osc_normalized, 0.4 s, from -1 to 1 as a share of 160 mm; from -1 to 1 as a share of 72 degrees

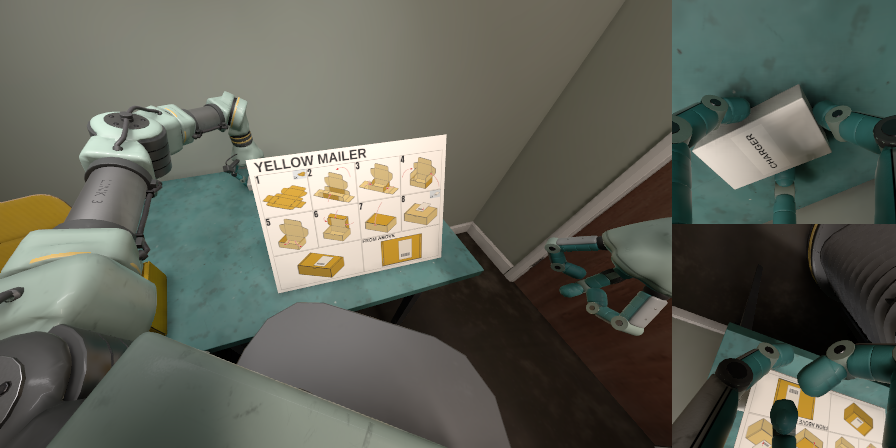R 351 -279 175, 2 14 -99, -50 86 11, 9, tips 0 0 147, 16 10 109, -16 10 108. L 610 468 16, 3 2 -100, -46 89 0, 54, tips 0 33 146, 33 -19 146, -31 -17 146. Base. Head 17 49. Camera 100 23 504, 63 19 -75, 30 -96 0

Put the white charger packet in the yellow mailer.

[0.000, 0.000, 0.000, 0.000, 0.000, 0.000, 0.86, 0.000, 0.000, 0.000, 0.000, 0.000, 0.000, 0.000, 0.000, 0.000, -0.005, -0.001, 0.118, 0.000, 0.000, 0.000, 0.44, 0.000, 0.000, 0.000, 0.000, 0.000, 0.000, 0.006, -0.005, 0.001, 0.000, 0.000, 0.000, 0.000, 0.000]
